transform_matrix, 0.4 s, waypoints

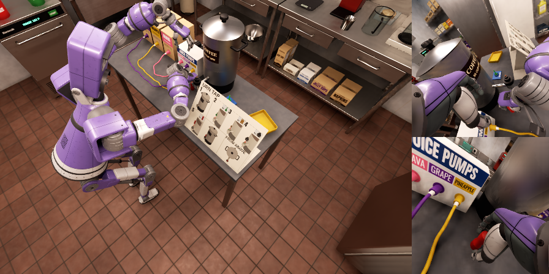R 632 51 870, 2 2 -100, 99 -12 2, 38, tips 15 20 124, 24 73 125, 7 73 125, -10 40 65. L 633 115 1122, 0 0 -100, -62 79 0, 51, tips 15 -14 124, 24 -79 125, 6 -80 125, -10 -40 66. Base. Camera 126 -767 1872, 30 40 -87, 80 -60 0
right matrix: 0.122 0.992 0.024 0.632 0.992 -0.123 0.024 0.051 0.027 0.021 -0.999 0.870; gripper: 0.038; thumb: 0.015 0.020 0.124; index: 0.024 0.073 0.125; middle: 0.007 0.073 0.125; ring: -0.010 0.040 0.065
left matrix: -0.786 -0.618 0.003 0.633 -0.618 0.786 -0.001 0.115 -0.001 -0.003 -1.000 1.122; gripper: 0.051; thumb: 0.015 -0.014 0.124; index: 0.024 -0.079 0.125; middle: 0.006 -0.080 0.125; ring: -0.010 -0.040 0.066
base: 0.000 0.000 0.000

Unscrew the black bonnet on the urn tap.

right matrix: 0.127 0.992 0.021 0.620 0.992 -0.128 0.021 0.049 0.023 0.018 -1.000 0.942; gripper: 0.039; index: 0.024 0.074 0.125; ring: -0.010 0.041 0.066
left matrix: -0.786 -0.618 0.003 0.633 -0.618 0.786 -0.001 0.115 -0.002 -0.003 -1.000 1.122; index: 0.024 -0.079 0.126; middle: 0.006 -0.079 0.125
